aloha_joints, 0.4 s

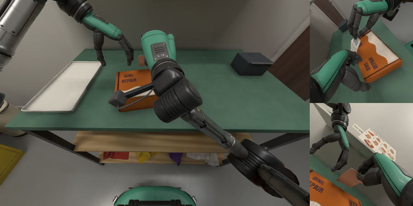R joints 54 17 -50 134 -26 -75 41, 544 18 996, 84 10 -53, 51 18 84, 0, tips 16 41 123, 21 51 125, 5 52 125, -12 46 120, -27 49 110. L joints 95 38 -48 82 101 -97 -35, 569 140 955, -8 2 -100, -14 99 3, 74, tips 15 -2 124, 21 -91 125, 4 -92 125, -13 -92 122, -27 -91 108. Torso joints 122. Base. Head 0 33. Camera 216 1 1146, 64 0 -77, 0 -100 0
[1.655, 0.661, -0.845, 1.425, 1.762, -1.694, -0.619, 0.77, 0.015, -0.002, 0.124, 0.021, -0.091, 0.125, 0.004, -0.092, 0.125, -0.013, -0.092, 0.122, -0.027, -0.091, 0.108, 0.941, 0.299, -0.876, 2.337, -0.458, -1.302, 0.722, 0.00, 0.016, 0.041, 0.123, 0.021, 0.051, 0.125, 0.005, 0.052, 0.125, -0.012, 0.046, 0.120, -0.027, 0.049, 0.110, 0.122, 0.000, 0.000, 0.000, 0.000, 0.574]

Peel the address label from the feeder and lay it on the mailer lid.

[1.653, 0.669, -0.842, 1.441, 1.765, -1.692, -0.610, 0.78, 0.015, -0.002, 0.124, 0.021, -0.091, 0.125, 0.004, -0.092, 0.125, -0.013, -0.092, 0.122, -0.027, -0.094, 0.107, 0.938, 0.301, -0.875, 2.347, -0.457, -1.306, 0.719, 0.00, 0.016, 0.053, 0.119, 0.020, 0.042, 0.121, 0.004, 0.049, 0.123, -0.012, 0.045, 0.120, -0.027, 0.049, 0.110, 0.122, -0.005, 0.000, 0.000, 0.001, 0.574]
